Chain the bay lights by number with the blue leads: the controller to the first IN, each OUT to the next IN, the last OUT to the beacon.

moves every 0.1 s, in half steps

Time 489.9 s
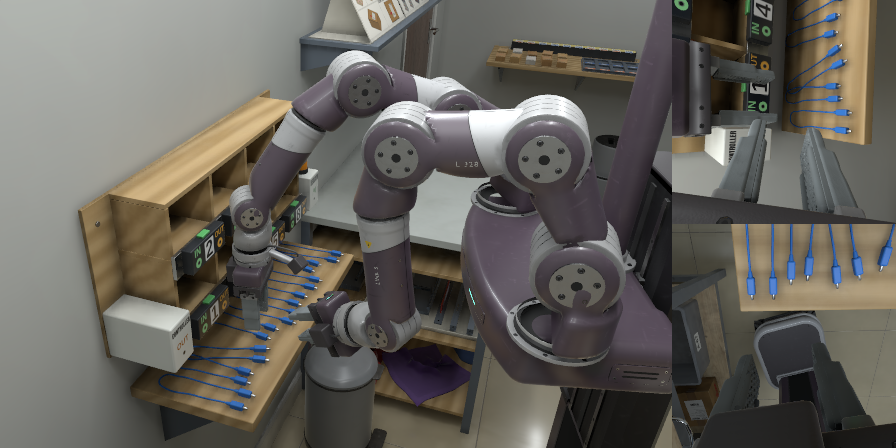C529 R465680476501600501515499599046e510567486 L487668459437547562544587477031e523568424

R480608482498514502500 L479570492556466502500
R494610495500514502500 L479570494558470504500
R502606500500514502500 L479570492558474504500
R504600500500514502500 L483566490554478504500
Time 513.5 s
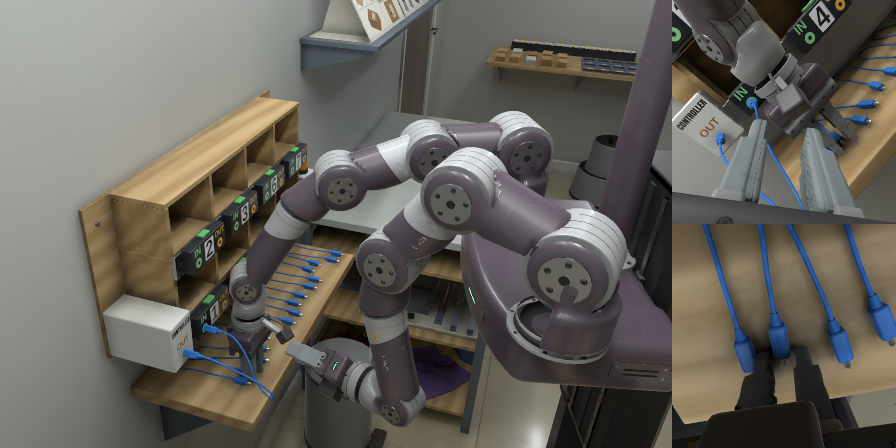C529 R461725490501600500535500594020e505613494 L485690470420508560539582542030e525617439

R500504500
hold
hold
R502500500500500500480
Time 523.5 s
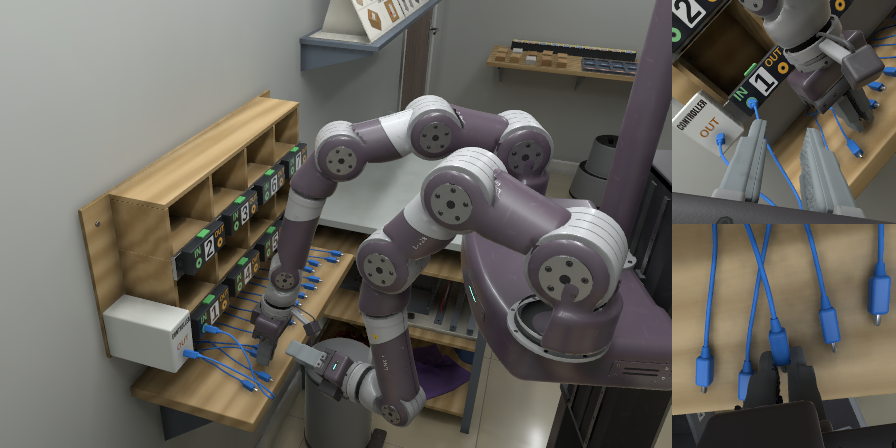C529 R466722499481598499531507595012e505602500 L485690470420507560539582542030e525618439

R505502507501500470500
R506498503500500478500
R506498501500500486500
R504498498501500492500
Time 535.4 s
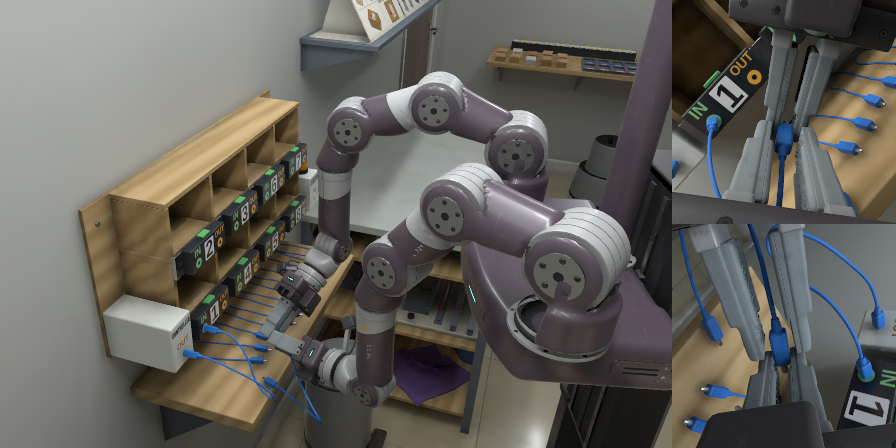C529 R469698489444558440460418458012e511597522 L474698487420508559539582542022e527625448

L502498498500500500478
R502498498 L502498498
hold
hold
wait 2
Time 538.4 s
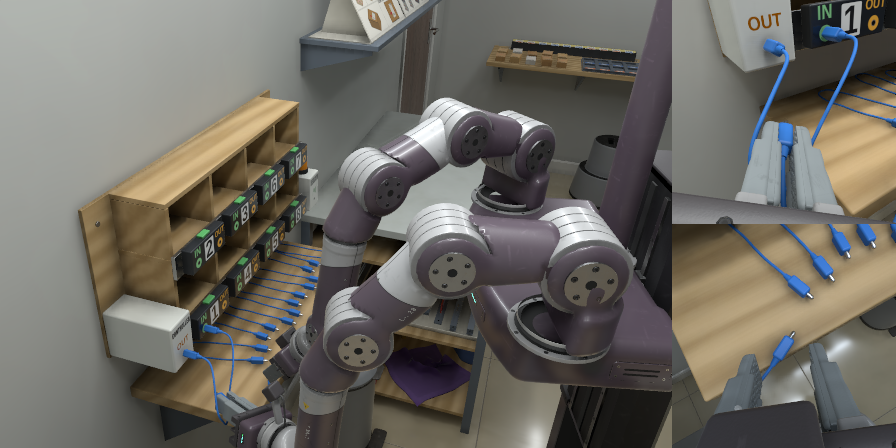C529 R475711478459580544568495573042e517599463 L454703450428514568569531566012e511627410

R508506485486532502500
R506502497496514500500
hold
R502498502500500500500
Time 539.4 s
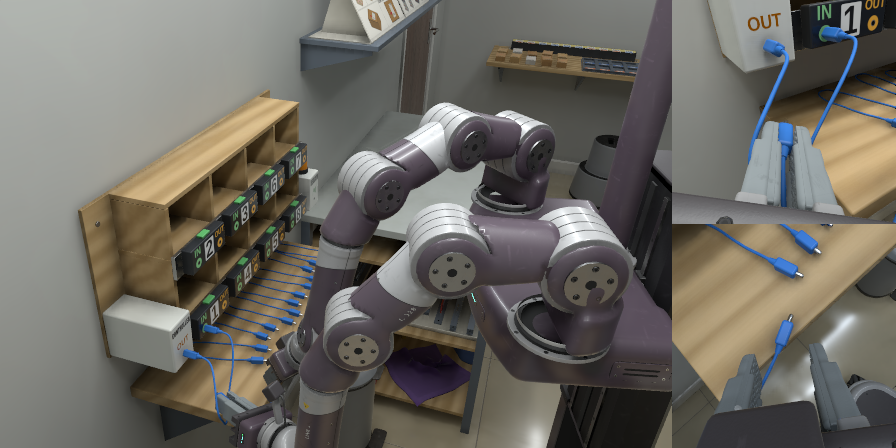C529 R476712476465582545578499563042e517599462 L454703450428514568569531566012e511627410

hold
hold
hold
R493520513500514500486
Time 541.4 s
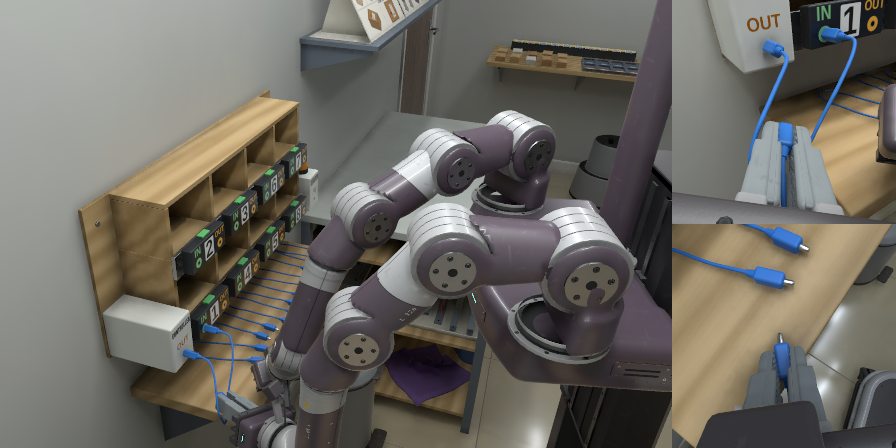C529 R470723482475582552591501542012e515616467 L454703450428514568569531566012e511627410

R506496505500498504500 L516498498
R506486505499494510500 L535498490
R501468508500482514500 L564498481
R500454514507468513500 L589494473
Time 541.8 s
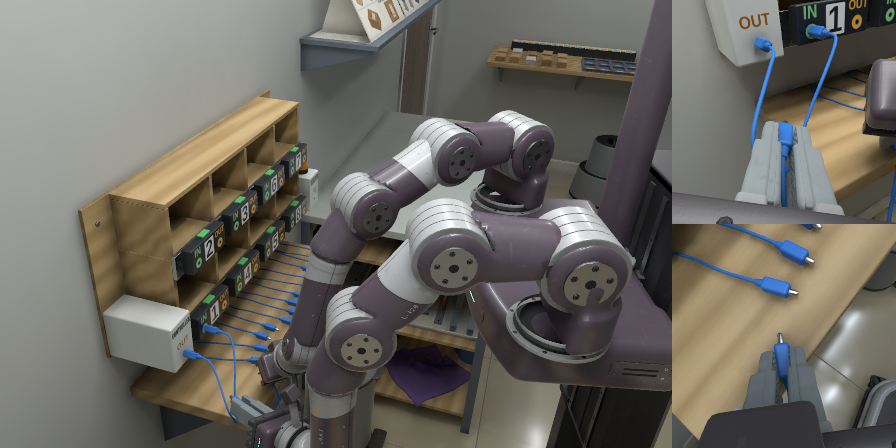C529 R471719484464579549586507551012e515611467 L464703447428514568569531566012e512626408

R493446529520448502500 L603486475
R483442544533436495500 L602472485
R474428554534446500500 L582450507500498502500
R468414559529462509500 L559430528498496504500
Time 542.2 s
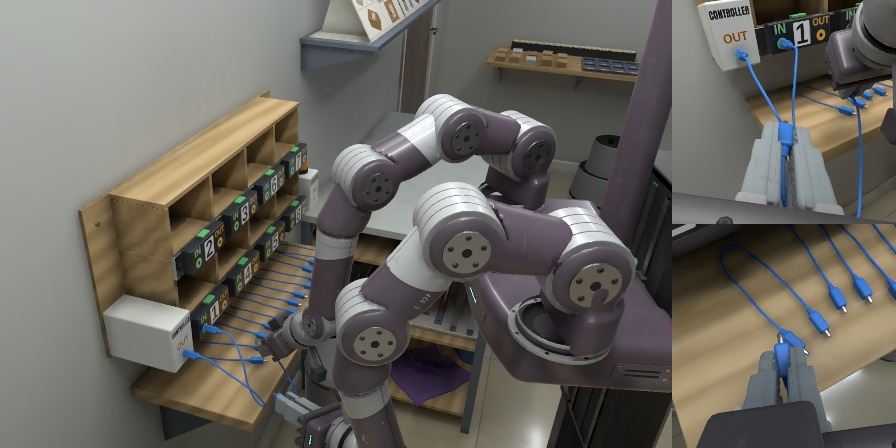C529 R466705493445569547560493580012e514600471 L483695445427515567567532567012e515620405

R468408559516476520500 L538418542493490505500
R472410553503486525500 L523414549491484509500
R478430538488490521500 L517412550489482511500
R486456521476490514500 L517410548489482511500
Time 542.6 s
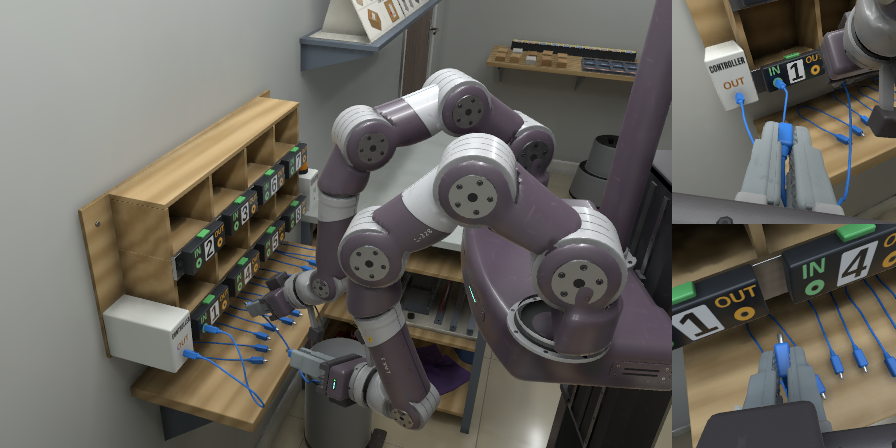C529 R461689503431560539551503586012e514588482 L487677455419516557558540571012e517604424

R495480506469488507500 L517410546489480509500
R500494496466486500500 L513412546489480511500
R501500490464484498500 L501414548489478511500
R501502490464484498500 L485418551489478511500
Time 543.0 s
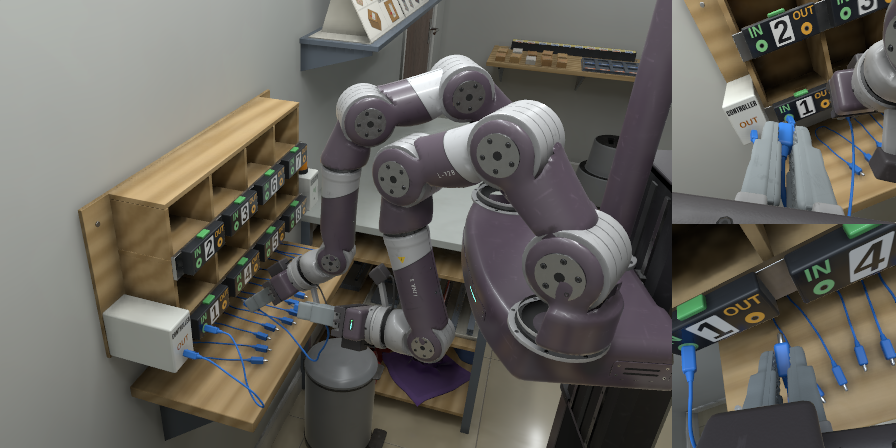C529 R460688502427567516542525588012e514582493 L488659465411514544545550574012e529586447

R501500490464484500500 L456436550489478509500
R499498488464484500500 L429458545489480509500
R499500488464484500500 L412480537489480507500
R499498488464484500500 L404492530489482507500
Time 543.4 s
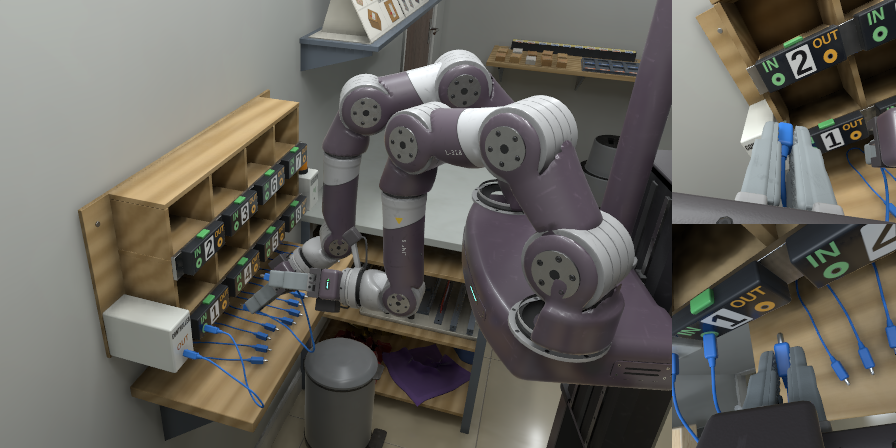C529 R460688500427568490532547582012e514581504 L473652474405512529530558575012e533576453

R499496490466484500500 L407496526491486505500
R501496490468486501500 L415496525496492502500
R503496492474490501500 L438496519498496500500
R503496494484494502500 L461496512
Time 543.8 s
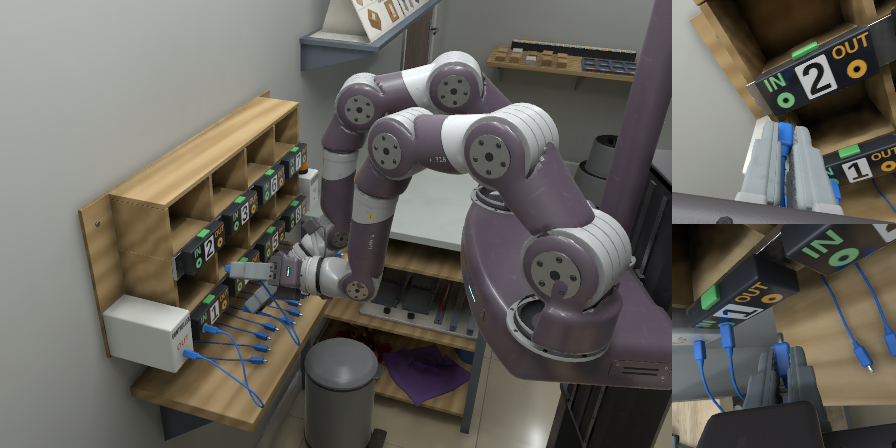C529 R460688499429564470525563573012e514583514 L456652479403511523524562575012e527579453

R503496494492496501500 L483498504
hold
R500498498
hold
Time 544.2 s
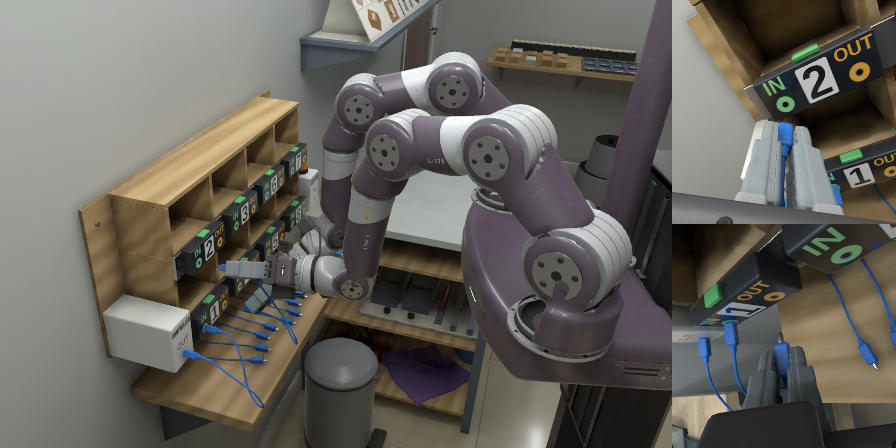C529 R460688498429563468524565572012e514584515 L455652479403511523525562575012e526579453

hold
hold
R500498496
R501498494 L500498496
L501498494
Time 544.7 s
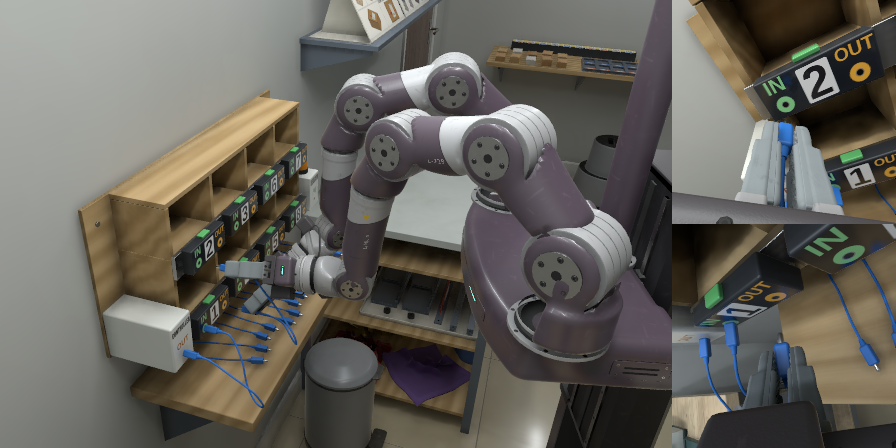C529 R460688498429563468524565572012e514584515 L454652479403511523525562575012e526579453

hold
hold
hold
R490498503 L489498505
R477498508 L475498509
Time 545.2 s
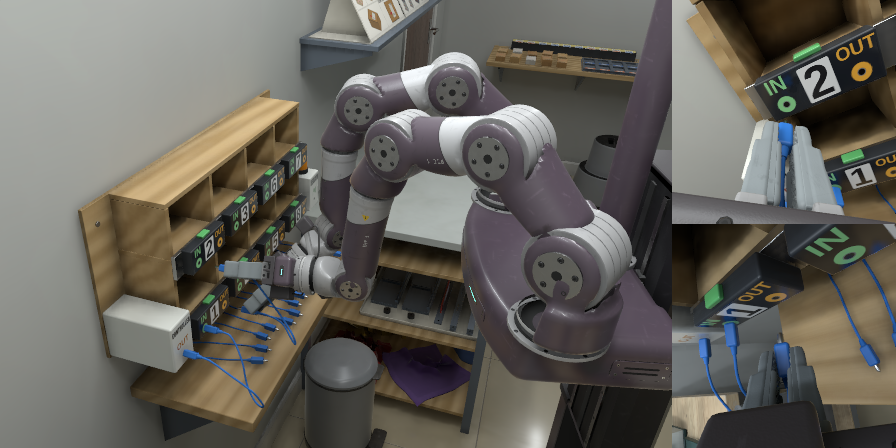C529 R459688498429563468524565572012e514584515 L454652480403511523525562575012e526579453

R471500511 L469498511
R469500511 L469498511
R475498509 L475498509
R481496506 L481498506
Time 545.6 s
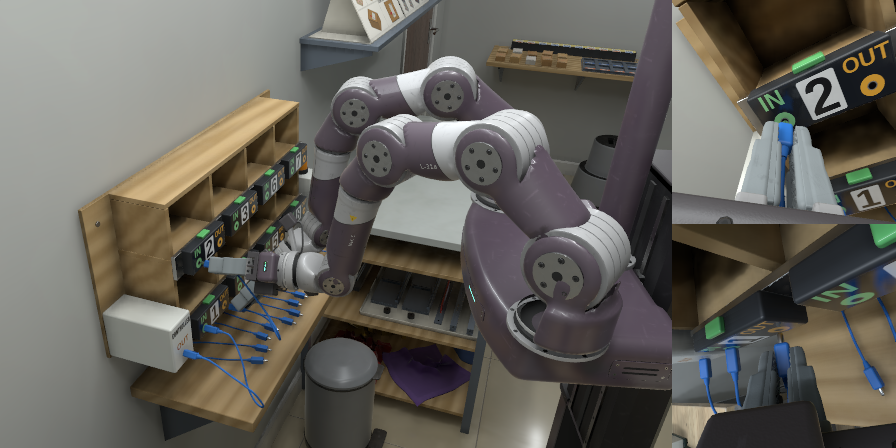C529 R452688501429563468524565572012e512585516 L446652482403511523525562575012e523581452

R483496504 L485496504
R479498506 L481496506
R471500507 L475496509
R467500509 L471496511
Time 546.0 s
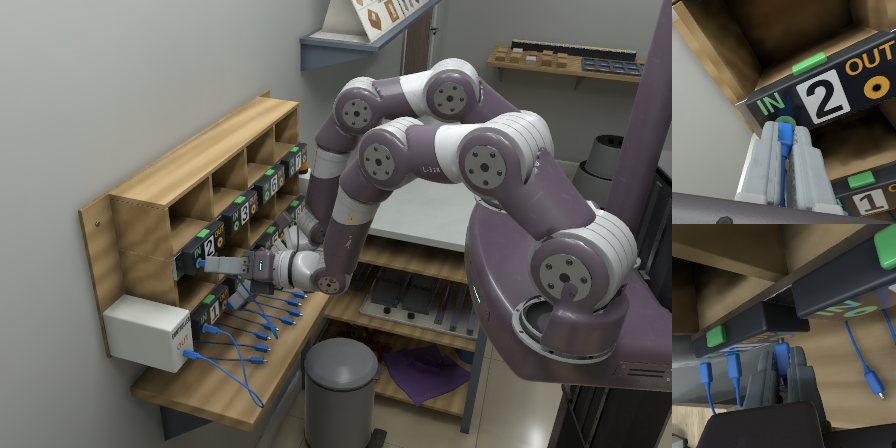C529 R451688501430564467524564573012e512586517 L445652482403512523525562575012e522582452

R469500509 L471496511
hold
hold
hold
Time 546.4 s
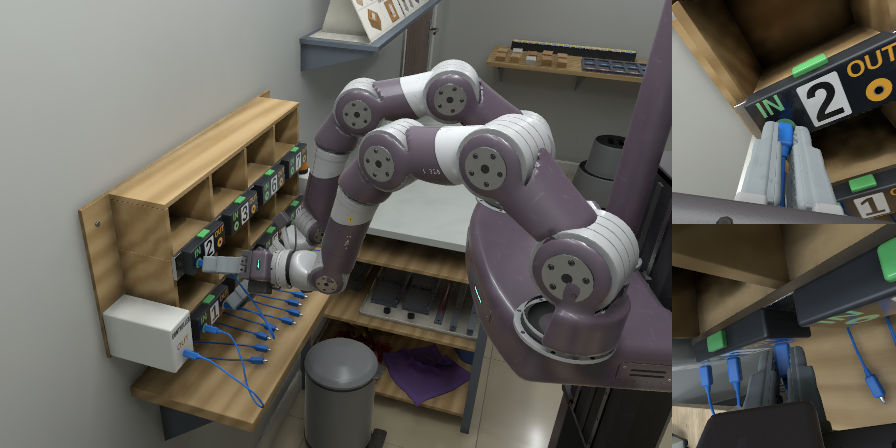C529 R450688502430563467524564573012e512587517 L444652483403512523525562575012e522583452

R471500507 L475496509
R469500509 L471496511
R467500511 L469496511
R467500509
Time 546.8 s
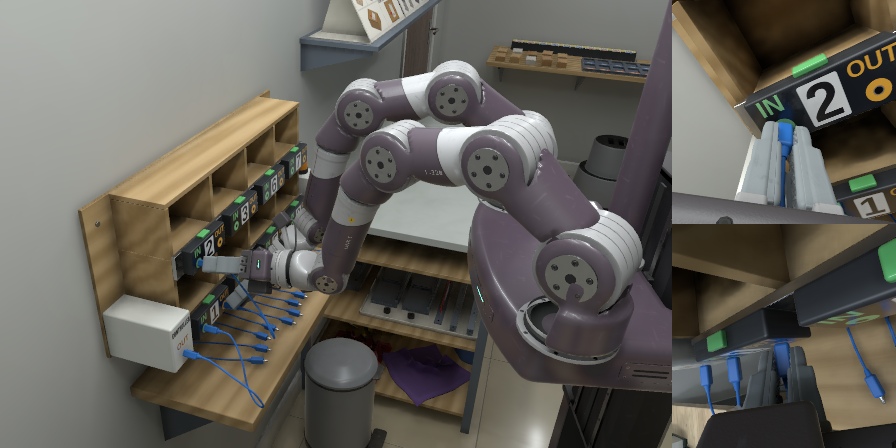C529 R450688502430564467524564573012e511587517 L444652483403512523525562575012e522583452

R483500504502504504500 L485496504
R500498498 L502496498
R502498498 L506496499
R502498498 L506496499
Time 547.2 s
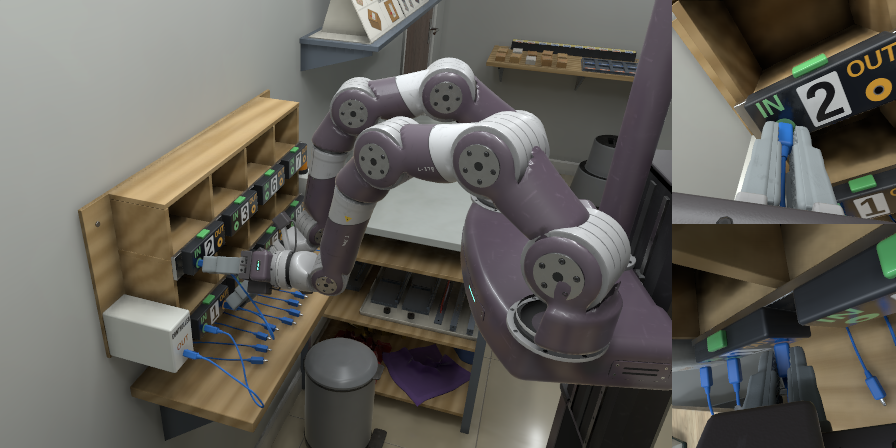C529 R450688502429563468524564573012e512586517 L444652483403511523525562575012e523582452

hold
L504496498
R502498498
hold
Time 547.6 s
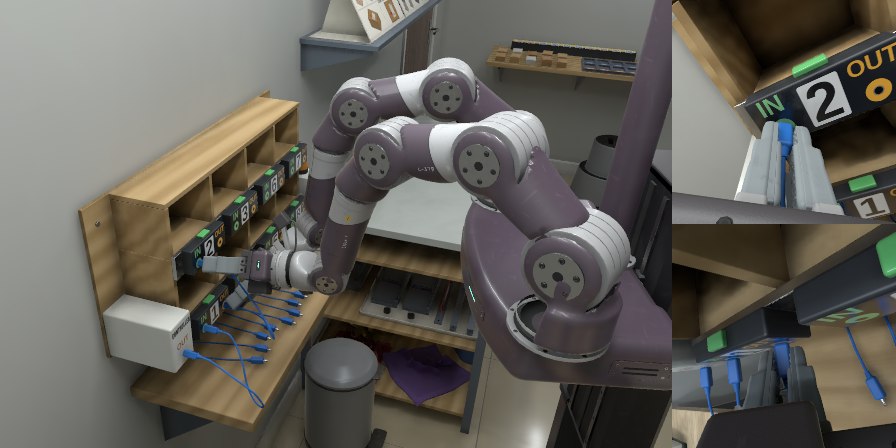C529 R450688502429563468524564573012e512586517 L444652483403511523525562575012e523582452

L508496499
L510494497
hold
hold
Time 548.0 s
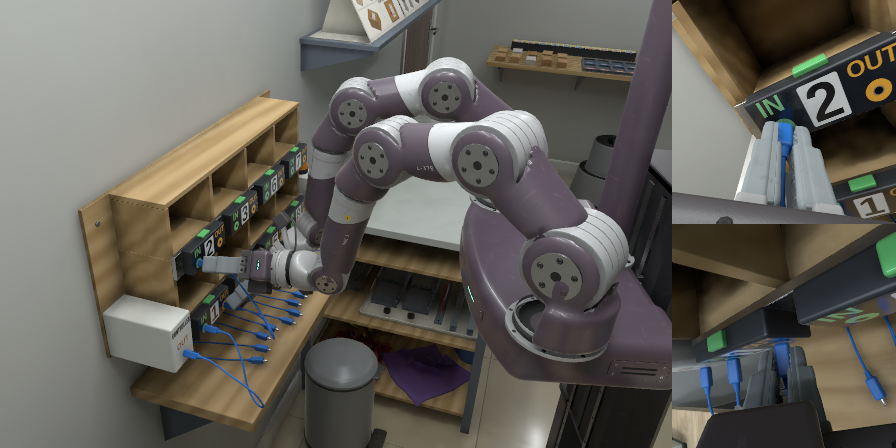C529 R450688502429563468524564573012e512586517 L444652483403512523525561575012e523581452

R502498498500500500514 L510496497502500502518
hold
hold
L502498498
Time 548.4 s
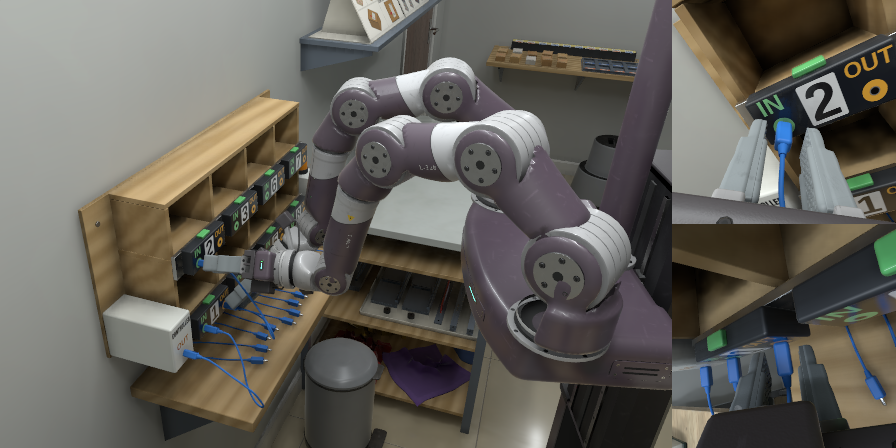C529 R451688502429562468524565573026e512586517 L446651483403511523524561575030e523582452

R504496498 L506498497
R510490501 L521496492
R521482508504502500508 L548492487498502502500
R538472516508504501500 L583486481498504502500
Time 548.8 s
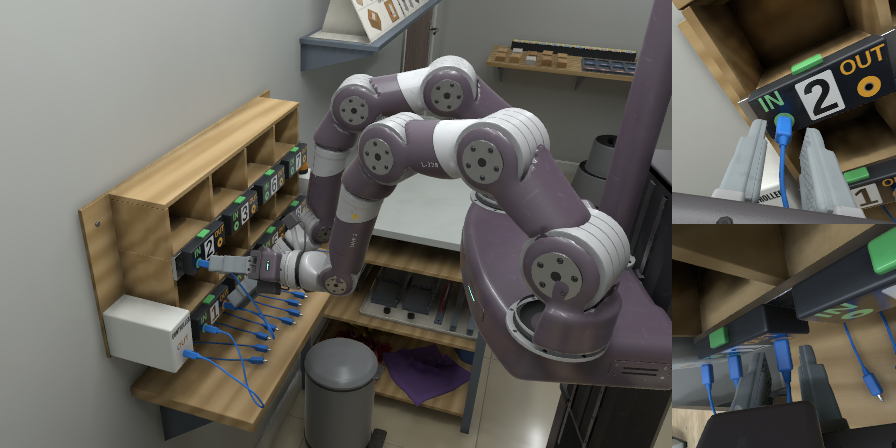C529 R452687503429563469524564573033e513584517 L450651482403511523525562575030e525580453

R548472523514506500500 L609484474498506504500
R549496527523506494500 L620486469493510505500
R545530527530504485500 L620496469491514507500
R539570526535502474500 L614512470489518507500
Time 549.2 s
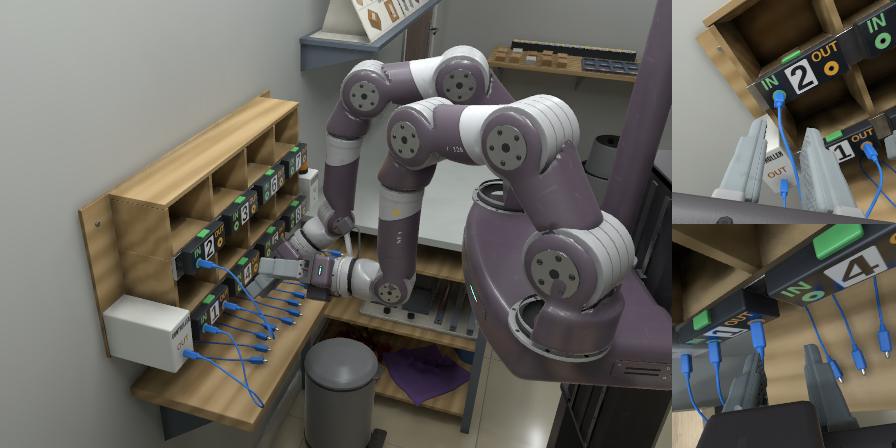C529 R462686509431570482530551581034e516578517 L475649476405509530529566570030e534575454

R538598524538498466500 L599530480489518507500
R538608524537496460500 L570554500489518507500
R536598522531494457500 L544572517491518507500
R531572513523492458500 L525580529491518507500
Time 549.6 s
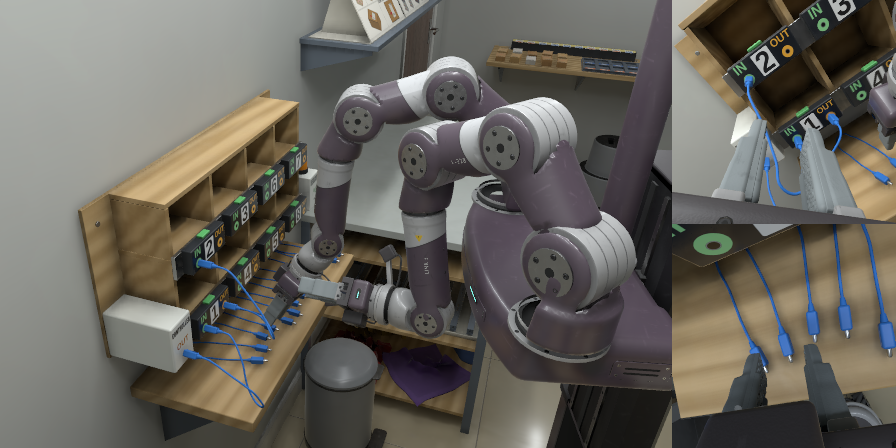C529 R469708514452588500537520591034e513589512 L490659476409508542534572560030e539587458

R524542505512490459500 L512584534489518507500
R515518492504488458500 L506586535489520507500
R506504481500486460500 L507584533489520507500
R501500468498486462500 L507580533489518505500
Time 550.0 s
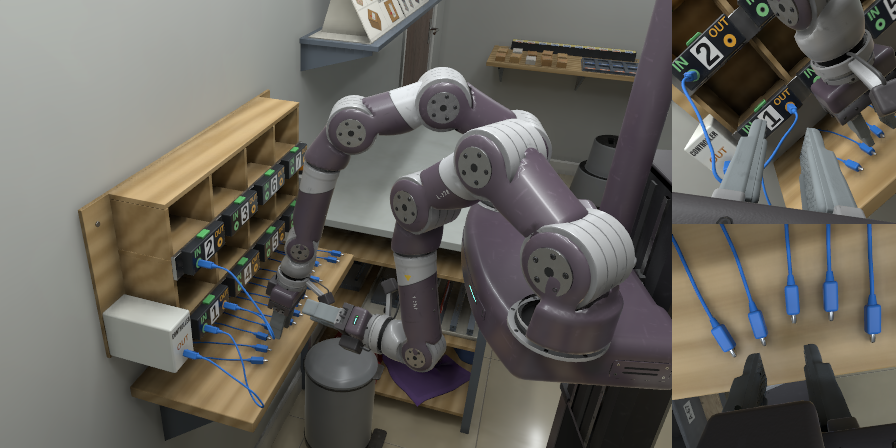C529 R472714513480598502532505595034e510593510 L491678484415506553537578550030e537606458

R500498466497488468500 L507572529490516503500
R501498472499492476500 L506552521492512501500
R500498482500496486500 L503530512496508502500
L504512504e492512499
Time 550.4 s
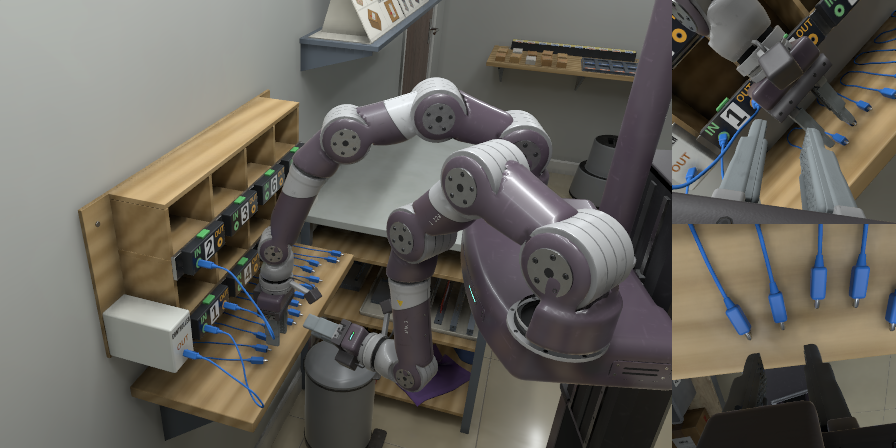C529 R472714508499600500526500596034e507596506 L492689489420507559539582543030e537617457

R502498498500500498500 Le494502501
hold
hold
hold
L500498498
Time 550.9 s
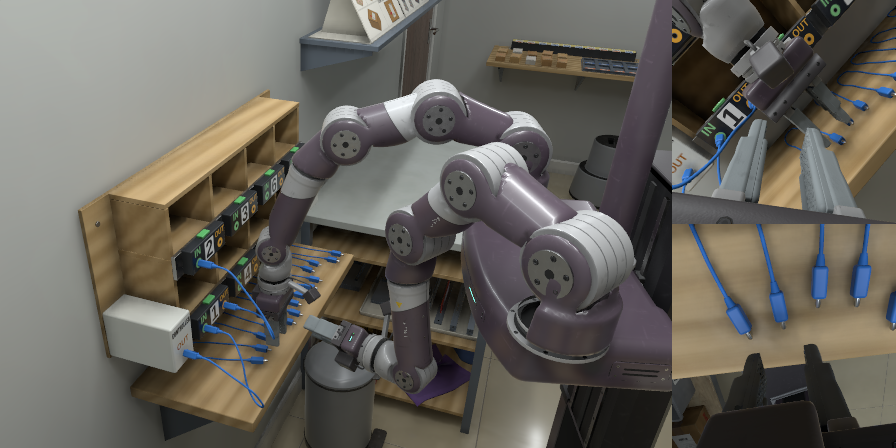C529 R472714507500600500526500596034e507596506 L492690489420507560539582542030e536617457

L498500498
L496500500
hold
hold
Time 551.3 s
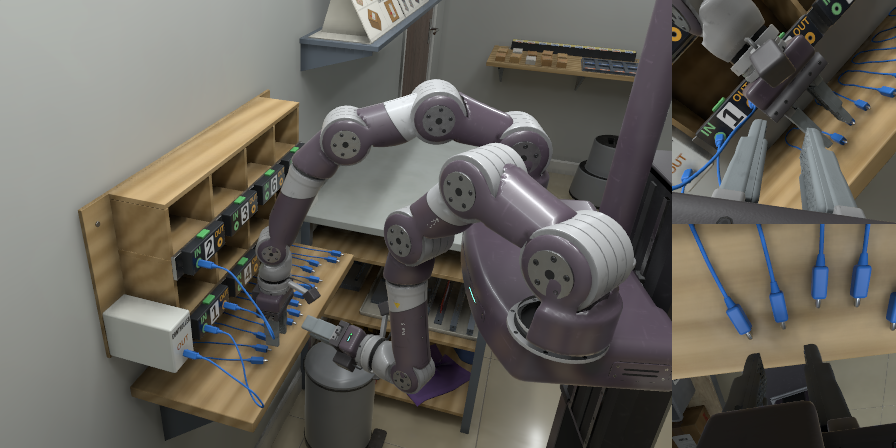C529 R472714507500600500526500596034e507596506 L491690489420507560539582542030e536617457

hold
R496518502500498500487
R490540503
R485550506500498500500
